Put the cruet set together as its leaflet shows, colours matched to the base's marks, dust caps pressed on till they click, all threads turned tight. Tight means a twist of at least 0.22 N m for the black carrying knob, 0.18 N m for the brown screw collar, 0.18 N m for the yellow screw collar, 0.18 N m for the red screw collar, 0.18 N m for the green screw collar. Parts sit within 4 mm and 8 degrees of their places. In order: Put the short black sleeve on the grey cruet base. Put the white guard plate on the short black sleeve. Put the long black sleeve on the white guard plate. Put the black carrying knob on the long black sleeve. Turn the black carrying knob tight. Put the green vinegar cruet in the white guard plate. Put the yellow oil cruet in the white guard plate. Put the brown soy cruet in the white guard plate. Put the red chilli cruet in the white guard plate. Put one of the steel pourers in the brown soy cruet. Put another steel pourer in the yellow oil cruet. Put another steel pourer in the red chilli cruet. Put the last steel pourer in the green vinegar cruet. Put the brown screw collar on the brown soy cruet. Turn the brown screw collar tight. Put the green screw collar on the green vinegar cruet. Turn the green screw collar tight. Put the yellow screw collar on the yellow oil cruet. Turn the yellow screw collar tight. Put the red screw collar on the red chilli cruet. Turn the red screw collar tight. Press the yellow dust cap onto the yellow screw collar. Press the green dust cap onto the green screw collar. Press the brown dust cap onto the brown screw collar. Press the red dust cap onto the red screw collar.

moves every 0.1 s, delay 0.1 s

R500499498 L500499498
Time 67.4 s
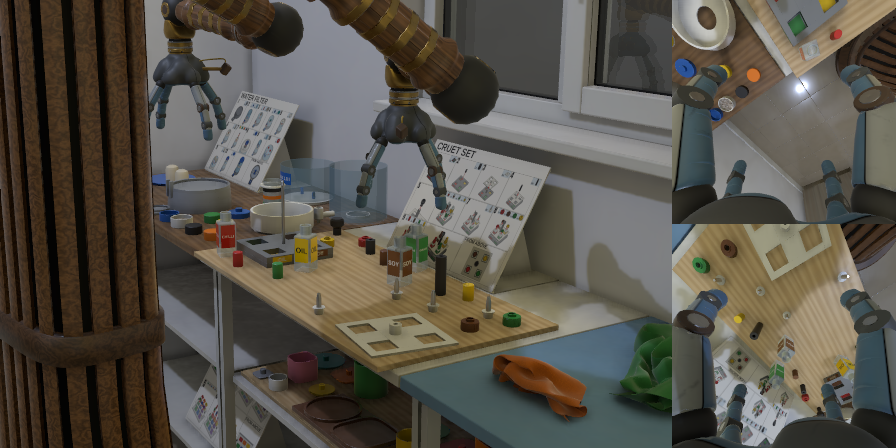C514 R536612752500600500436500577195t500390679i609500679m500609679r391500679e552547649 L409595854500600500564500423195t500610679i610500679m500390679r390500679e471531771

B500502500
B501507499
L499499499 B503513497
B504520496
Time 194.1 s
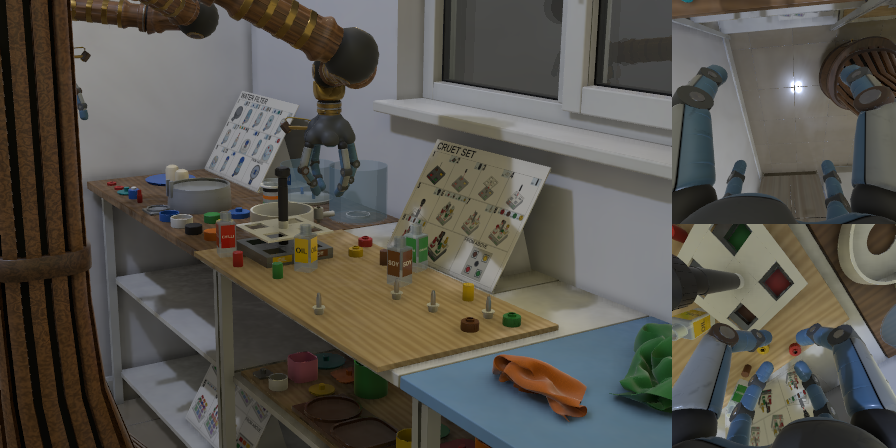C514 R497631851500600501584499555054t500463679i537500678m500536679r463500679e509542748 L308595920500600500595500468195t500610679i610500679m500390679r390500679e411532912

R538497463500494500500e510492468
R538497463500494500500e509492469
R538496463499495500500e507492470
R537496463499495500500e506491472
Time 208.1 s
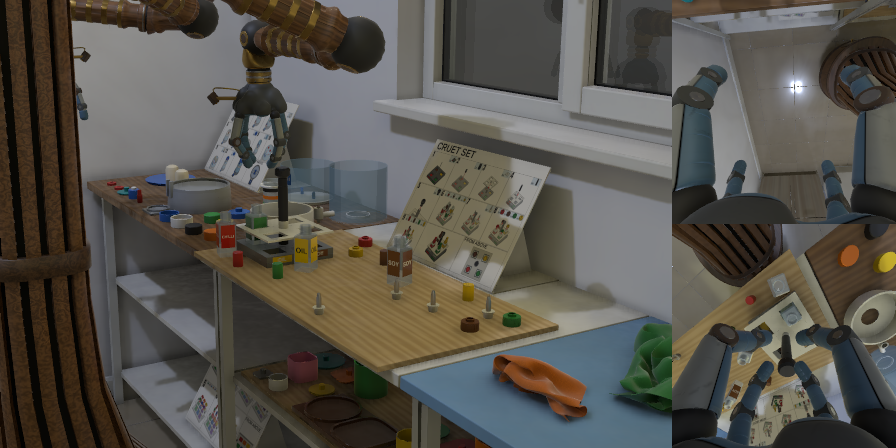C514 R458609834500600500574499568053t500464679i536500679m500536678r464500679e512537746 L308595920500600500595500468195t500610679i610500679m500390679r390500679e411532912

R524492470500492500500
R528499466499491500500
R530506463499490500500
R530513463499490500500e505491456
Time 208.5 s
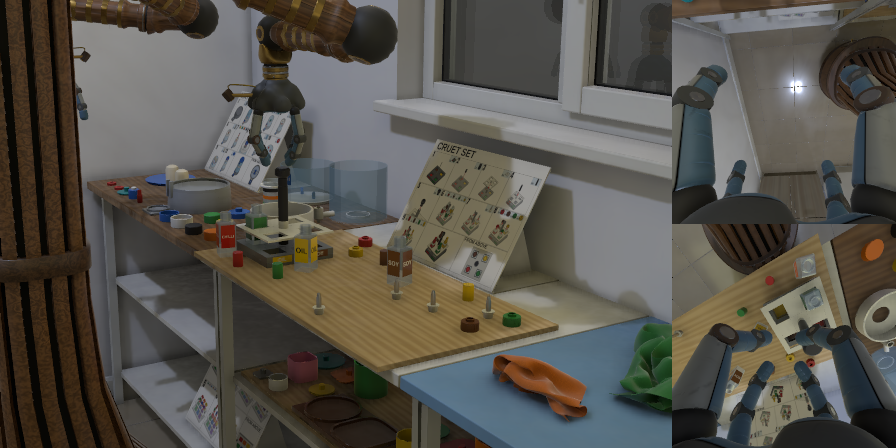C514 R469607820500600501564499577053t500464679i536500679m500536678r464500679e517531730 L308595920500600500595500468195t500610679i610500679m500390679r390500679e411532912

R527519465499491500500e503491460
R523525471499491500500e500496468
R518530477500491500500e497502476
R513534483500492500500e496506485
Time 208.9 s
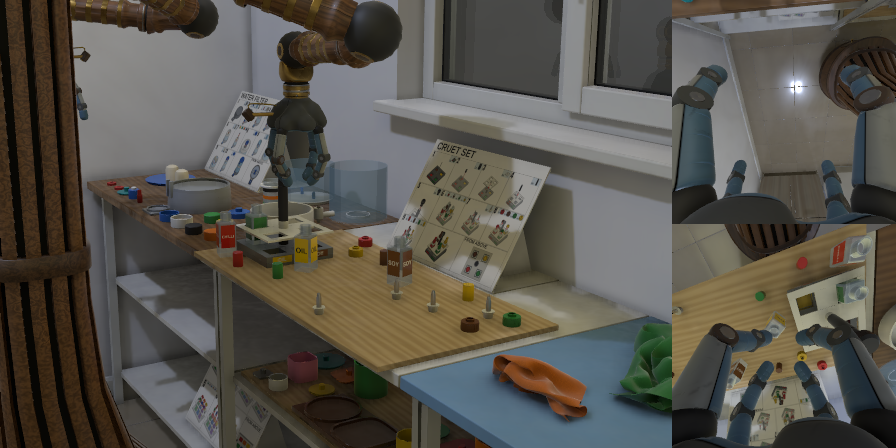C514 R481617807500600500552500585053t500464679i536500679m500536678r464500679e518528712 L308595920500600500595500468195t500610679i610500679m500390679r390500679e411532912

R508536489500492500500e496508494
R504532494500493500500
R501524497
R500514498500499499500
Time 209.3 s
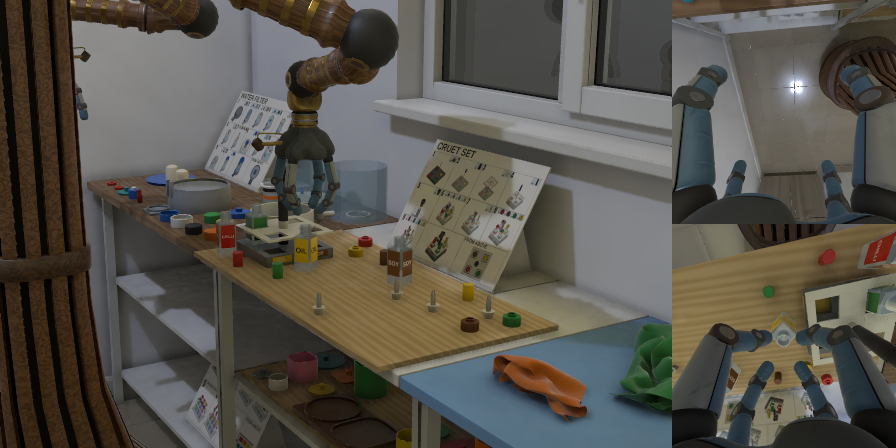C514 R484632803499600500542500591053t500464679i536500679m500536678r464500679e516531708 L308595920500600500595500468195t500610679i610500679m500390679r390500679e411532912

R500506498
hold
R499500499
hold
hold
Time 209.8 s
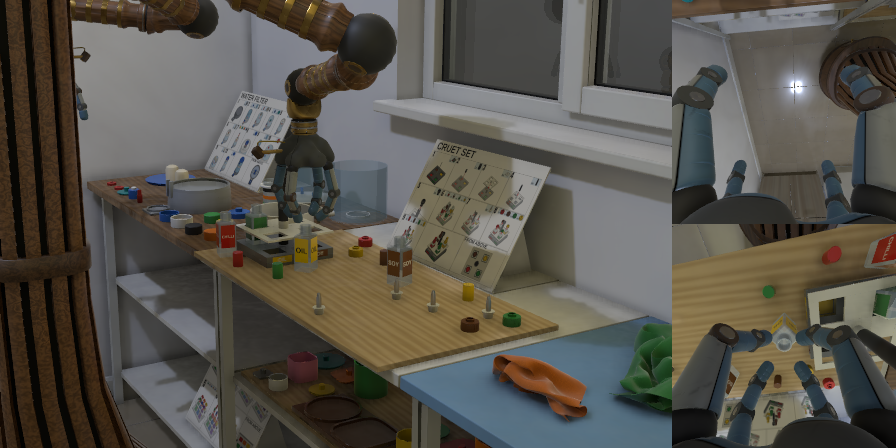C514 R484635803500600500542500591053t500464679i536500679m500536678r464500679e515534708 L308595920500600500595500468195t500610679i610500679m500390679r390500679e411532912

hold
R500505498
R499513498
R499521499
R500525499
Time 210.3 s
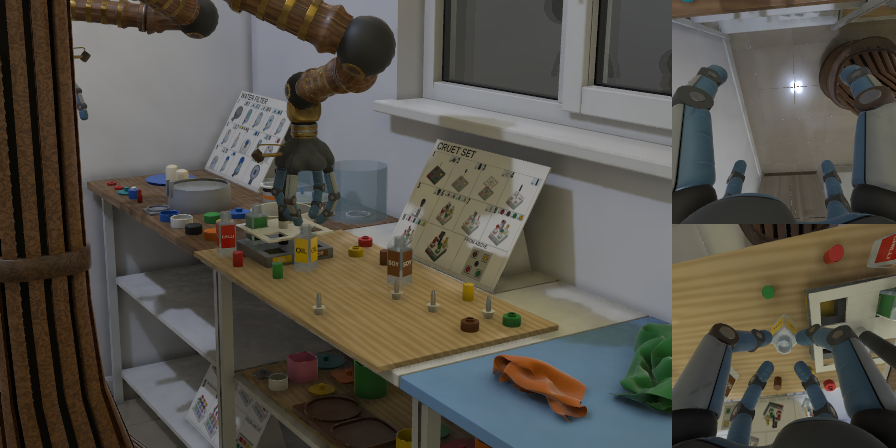C514 R484638803500600500542500591053t500464679i536500679m500536678r464500679e514535708 L308595920500600500595500468195t500610679i610500679m500390679r390500679e411532912

R500521498
R499514498e498505503
R500507499
R500502499
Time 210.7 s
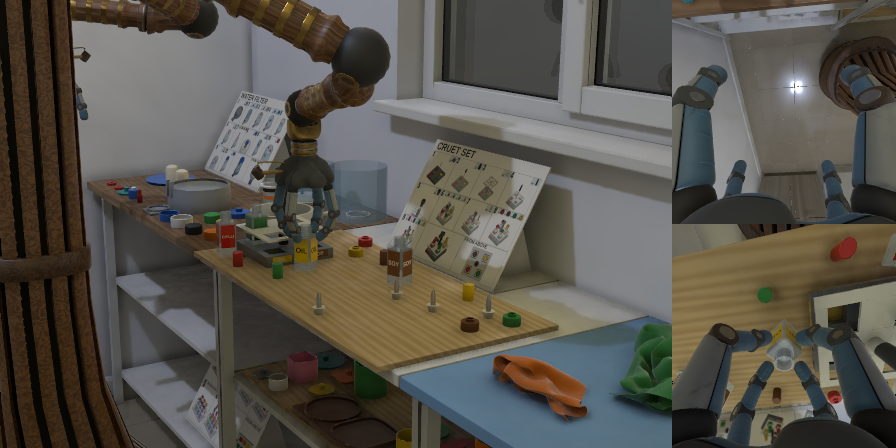C514 R484647803500600500542500591053t500464679i536500679m500536678r464500679e512540710 L308595920500600500595500468195t500610679i610500679m500390679r390500679e411532912

hold
hold
Rt500504500i495500500m500496500r505500500
hold
Rt500505500i495500500m500496500r505500500
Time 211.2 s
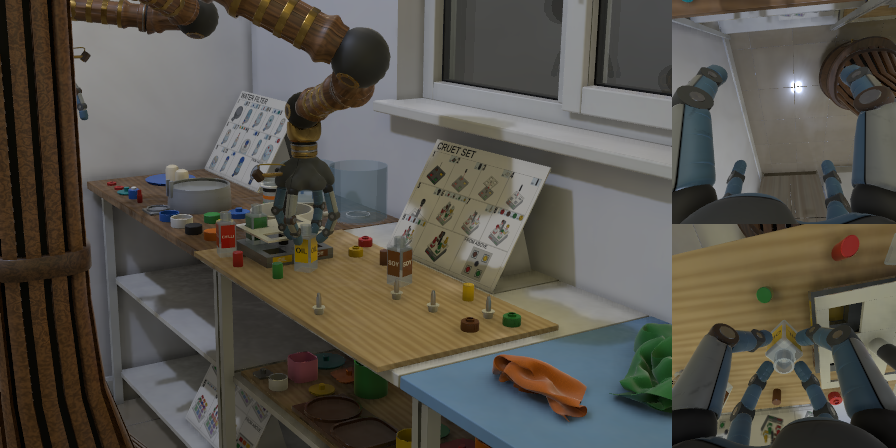C514 R484648803500600500542500591053t500464679i536500679m500536679r464500679e512540710 L308595920500600500595500468195t500610679i610500679m500390679r390500679e411532912

Rt500505500i494500500m500496500r505500500
Rm500496500r505500500
Rt500504500m500496500
Rt500503498i494500497m500496498r505500497
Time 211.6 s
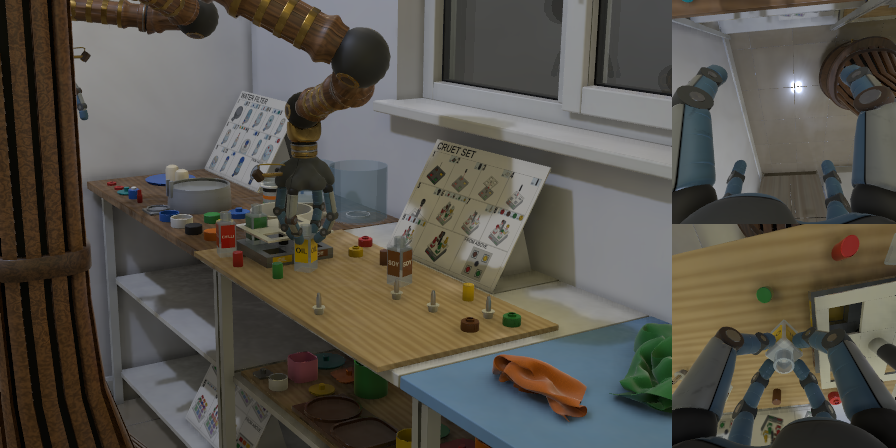C514 R484648803500600500542500591042t500470679i530500679m500531679r470500679e512540710 L308595920500600500595500468195t500610679i610500679m500390679r390500679e411532912

Rt500508496i486500493m500488494r514500493
Rt500513493i478500488m500481490r521500489
Rt500513493m500481490r521500489
Rt500514493i478500488m500481490r521500489
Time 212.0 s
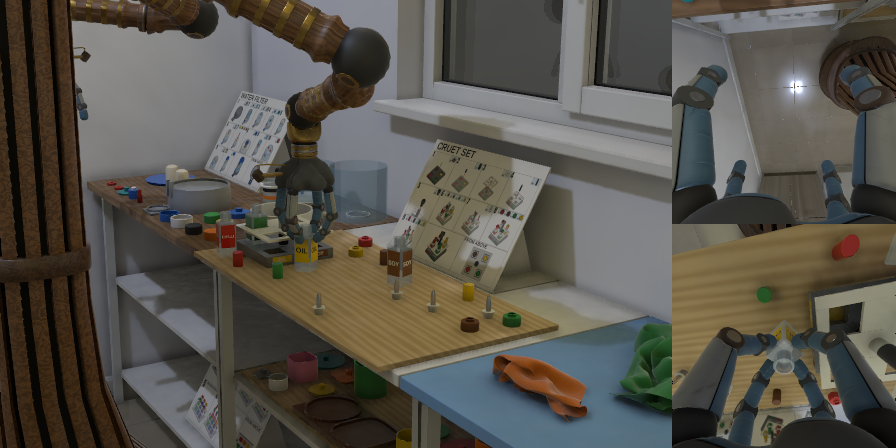C514 R484648803500600500542500591037t500472678i528500678m500528678r472500678e512540710 L308595920500600500595500468195t500610679i610500679m500390679r390500679e411532912

hold
R499495499500501500500i478499488
R499488499500502500500r522500488
R498477500501506500500
R496465502501512500500
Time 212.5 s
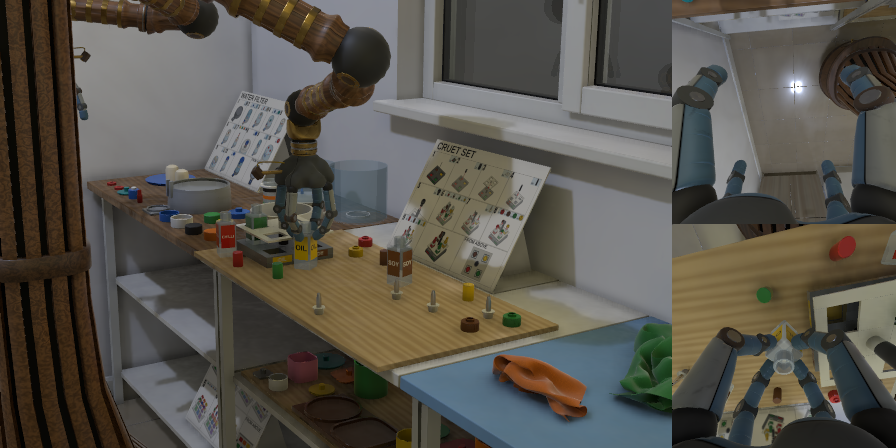C514 R484645803500600500543500590036t500472678i528500678m500528677r472500678e513539709 L308595920500600500595500468195t500610679i610500679m500390679r390500679e411532912

R492459505500516500500e503494501
R487459510499517500500e503497509
R482461514500517500500e501501516
R478465518500518501500e500505521
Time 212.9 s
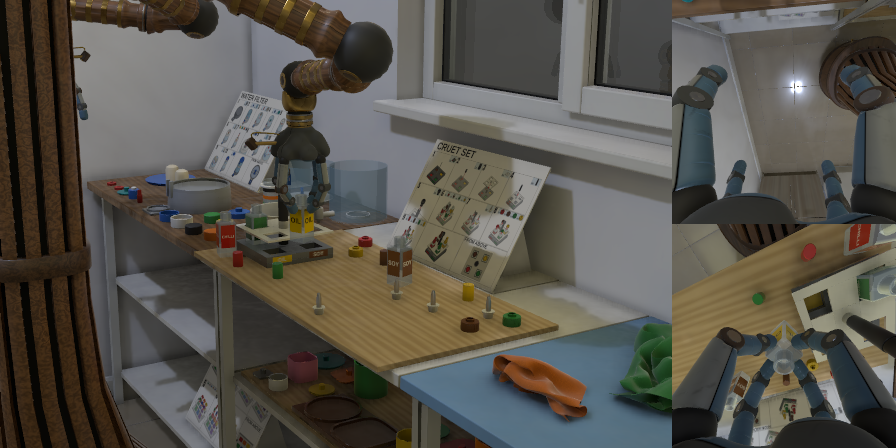C514 R481629806501600500562499579036t500472678i528500678m500528677r472500678e513537709 L308595920500600500595500468195t500610679i610500679m500390679r390500679e411532912

R476469520500518500500e498508527
R474473521500517500500e496510531
R477482519500514500500e495510528
R483494513500510500500e495510521
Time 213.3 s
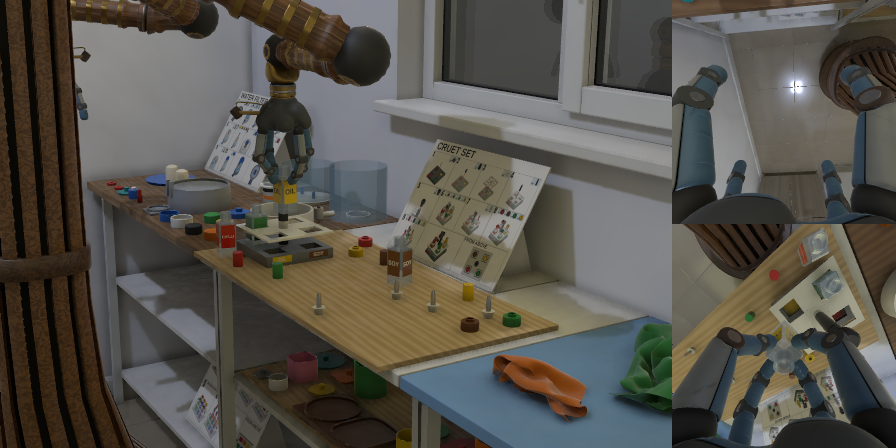C514 R472616813500600500579500561036t500472678i528500678m500528677r472500678e513540719 L308595920500600500595500468195t500610679i610500679m500390679r390500679e411532912

R490510507500506500500e494511511
R496526502500503500500e492514502
R499532499e493512498
R499528498e494510497
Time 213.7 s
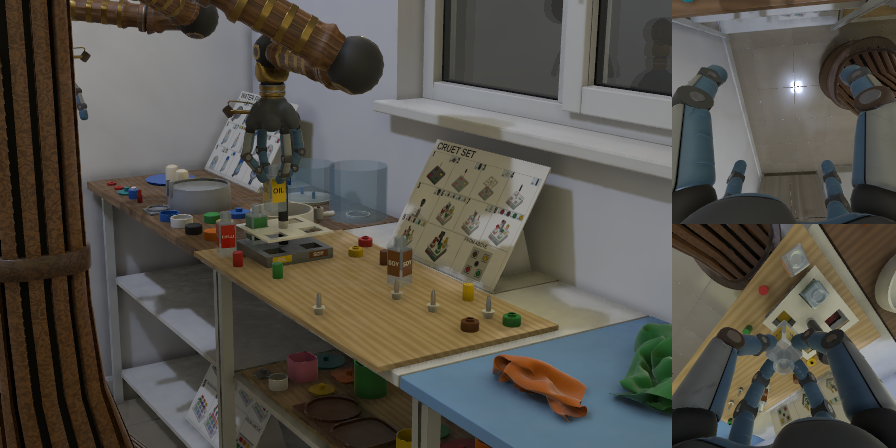C514 R466619819500600499587500550036t500472678i528500678m500528677r472500678e510546725 L308595920500600500595500468195t500610679i610500679m500390679r390500679e411532912

R500518498e496506498
R499509499e498503499
R499503499e500501499
hold
